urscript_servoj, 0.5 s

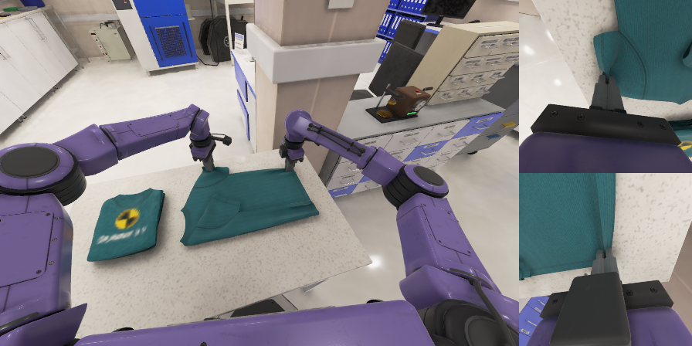R joints 81 33 100 79 -60 -115 -17, 583 -167 16, -1 0 -100, 98 18 -1, 4. L joints 108 23 59 71 87 90 -92, 603 149 30, -1 1 -100, -96 28 1, 4. Torso joints 627. Base. Head -5 50. Camera 127 -7 539, 64 -6 -77, -9 -100 0
servoj([1.4191, 0.5812, 1.7411, 1.3781, -1.0458, -2.0077, -0.3026]) # right
rq_move(243) # right
servoj([1.8882, 0.4018, 1.0384, 1.2357, 1.5269, 1.5699, -1.6143]) # left
rq_move(244) # left
set_torso([0.627])
set_base([0.000, 0.000, 0.0000])
set_head([-0.0875, 0.8716])

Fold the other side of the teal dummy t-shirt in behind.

servoj([1.4425, 0.6117, 1.7317, 1.4308, -1.0114, -2.0247, -0.2681]) # right
rq_move(255) # right
servoj([2.0070, 0.4766, 1.0542, 1.4116, 1.5219, 1.6268, -1.3316]) # left
rq_move(255) # left
set_base([0.000, 0.000, 0.0001])
set_head([-0.0901, 0.8718])
